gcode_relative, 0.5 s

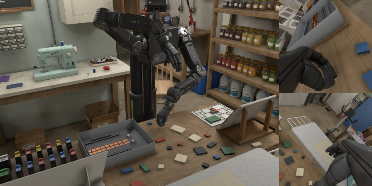R 490 -289 461, 0 0 -100, 100 0 0, 81, tips 13 -10 103, 18 89 104, 3 90 105, -11 90 102, -24 88 86. L 331 -208 37, 0 0 -100, -9 100 0, 22, tips 13 -22 105, 20 -56 105, 5 -57 105, -8 -34 51, -18 -33 46. Base. Camera 1303 -1121 837, -73 56 -41, 62 78 -3

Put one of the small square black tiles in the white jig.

T1 G91 G1 X0.0 Y0.4 Z0.1
T2 G91 G1 X37.4 Y110.3 Z10.8 A0.1 B0.1 C-6.3 S7.1
T2 M100 (ring) 0.1 -0.4 -2.3
T2 M100 (little) -0.3 -1.5 -2.4
